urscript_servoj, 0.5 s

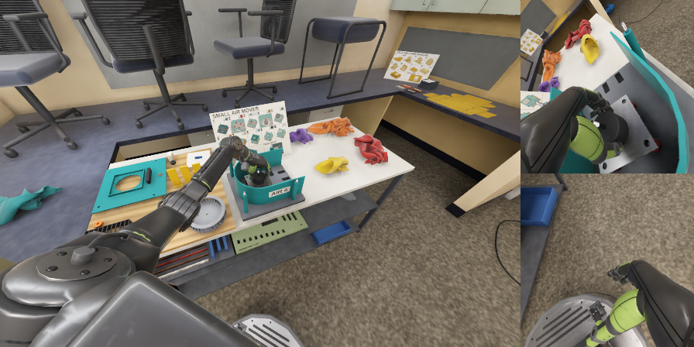R joints -31 14 0 63 85 -17 1, 142 -260 500, 16 70 -69, 54 -65 -53, 96, tips 15 -12 123, 21 106 124, 4 106 125, -13 107 122, -28 104 102. L joints 43 26 -16 60 55 -72 -47, 610 286 847, 1 1 -100, -73 69 0, 47, tips 16 -14 124, 25 -75 125, 6 -77 125, -10 -43 56, -22 -42 51. Torso joints 455. Base. Head 25 44. Camera 96 36 1427, 65 31 -70, 43 -90 0
servoj([-0.5401, 0.2423, 0.0071, 1.1012, 1.4749, -0.2993, 0.0118]) # right
rq_move(0) # right
set_thumb([0.015, -0.012, 0.123]) # right
set_index([0.021, 0.106, 0.124]) # right
set_middle([0.004, 0.106, 0.125]) # right
set_ring([-0.013, 0.107, 0.122]) # right
set_little([-0.028, 0.104, 0.102]) # right
servoj([0.7454, 0.4520, -0.2743, 1.0438, 0.9638, -1.2546, -0.8118]) # left
rq_move(130) # left
set_thumb([0.016, -0.014, 0.124]) # left
set_index([0.025, -0.075, 0.125]) # left
set_middle([0.006, -0.077, 0.125]) # left
set_ring([-0.010, -0.043, 0.056]) # left
set_little([-0.022, -0.042, 0.051]) # left
set_torso([0.455])
set_base([0.000, 0.000, 0.0000])
set_head([0.4437, 0.7713])

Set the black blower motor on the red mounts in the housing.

servoj([-0.5400, 0.2419, 0.0078, 1.1004, 1.4773, -0.2997, 0.0087]) # right
servoj([0.7402, 0.4436, -0.2752, 1.0138, 0.9676, -1.2377, -0.8310]) # left
rq_move(169) # left
set_thumb([0.019, -0.051, 0.114]) # left
set_index([0.022, -0.056, 0.120]) # left
set_middle([0.005, -0.057, 0.119]) # left
set_ring([-0.010, -0.044, 0.056]) # left
set_little([-0.021, -0.041, 0.051]) # left
set_base([0.000, 0.000, -0.0003])
